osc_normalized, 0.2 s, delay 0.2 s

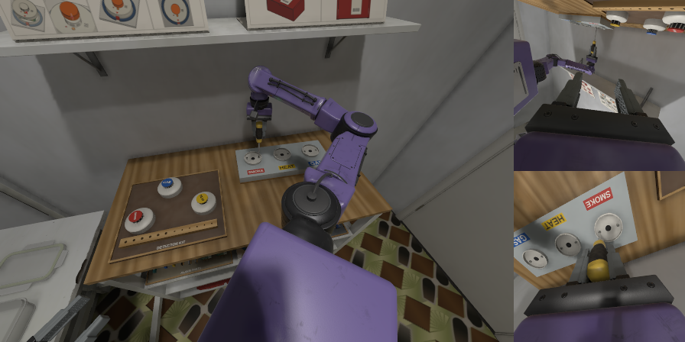R 356 -609 207, 0 -1 -100, 90 43 0, 30. L 396 81 194, 0 -100 -6, 100 0 0, 60. Base. Head -62 49. Camera 86 -68 649, 30 -58 -75, -89 -46 0

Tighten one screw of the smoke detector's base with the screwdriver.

[-0.002, 0.005, 0.000, -0.011, -0.001, -0.020, 0.56, 0.000, 0.000, 0.000, 0.000, 0.000, 0.000, -0.28, 0.000, 0.000, 0.000, 0.000, 0.000]
